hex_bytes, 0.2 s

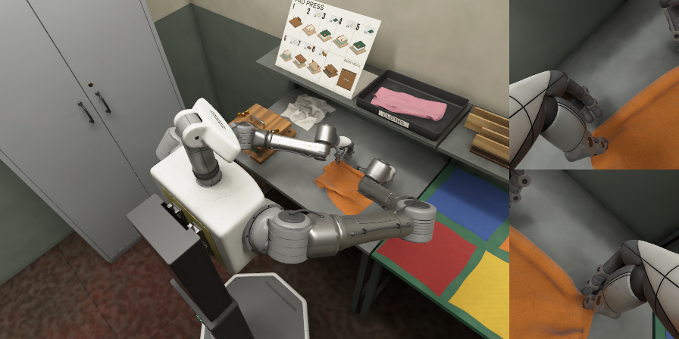R 367 1253 911, -3 100 -3, 66 4 75, 0, tips 17 42 135, 26 56 136, 7 55 135, -11 47 60. L 234 1231 1053, -5 100 -3, -81 -6 -58, 31, tips 15 -27 134, 26 -74 135, 7 -74 135, -11 -44 71. Base. Camera 2050, -10 76 64, 99 14 0

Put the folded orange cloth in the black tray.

800800800800800800FFF8008008008008008008008008008008008008297FD7F380880082CB738037F2801800800800800800800800800800800800800
